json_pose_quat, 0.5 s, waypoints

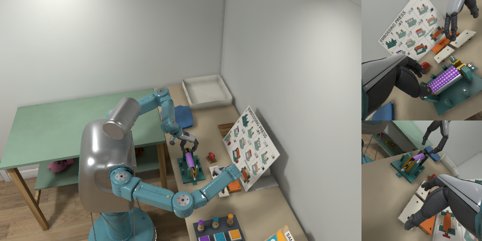R 601 -204 87, -1 0 -100, -6 100 0, 96, tips 15 -12 123, 24 106 124, 7 106 126. L 490 21 140, 0 1 -100, -100 -1 0, 39, tips 15 -20 125, 24 -74 126, 7 -74 126. Base. Camera 218 -1194 1423, 14 75 -65, 98 -21 -3
{"right": {"position": [0.601, -0.204, 0.087], "rotation": [0.004, 0.031, -1.000, -0.001], "gripper": 0.096, "thumb": [0.015, -0.012, 0.123], "index": [0.024, 0.106, 0.124], "middle": [0.007, 0.106, 0.126]}, "left": {"position": [0.490, 0.021, 0.140], "rotation": [0.002, -0.712, 0.702, 0.002], "gripper": 0.039, "thumb": [0.015, -0.020, 0.125], "index": [0.024, -0.074, 0.126], "middle": [0.007, -0.074, 0.126]}, "base": [0.000, 0.000, 0.000]}

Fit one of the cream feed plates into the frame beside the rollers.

{"right": {"position": [0.624, -0.200, 0.053], "rotation": [-0.001, -0.009, -1.000, 0.001], "middle": [0.006, 0.105, 0.126]}, "left": {"position": [0.485, 0.144, 0.138], "rotation": [0.002, -0.739, 0.674, 0.000], "gripper": 0.040, "thumb": [0.015, -0.019, 0.125], "middle": [0.006, -0.074, 0.126]}}
